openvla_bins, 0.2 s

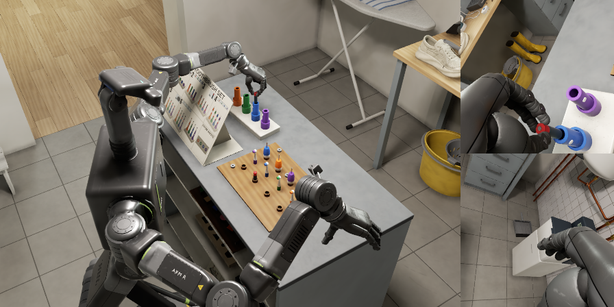R 298 215 1240, 3 73 68, 100 -5 1, 96, tips 15 -12 123, 21 106 124, 4 106 125, -13 107 122, -28 104 102. L 107 -256 2077, 2 70 72, -99 -6 9, 5, tips 15 -35 124, 24 -56 125, 6 -55 125, -11 -43 56, -22 -42 51. Base. Camera 1398, -3 -73 -68

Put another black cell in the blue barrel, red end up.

128 128 128 128 128 128 255 128 128 128 128 128 128 128 128 128 128 128 128 128 128 128 128 131 131 128 128 128 0 128 128 128 128 128 128 128 128 128 128 128 128 128 128 128 128 128 128
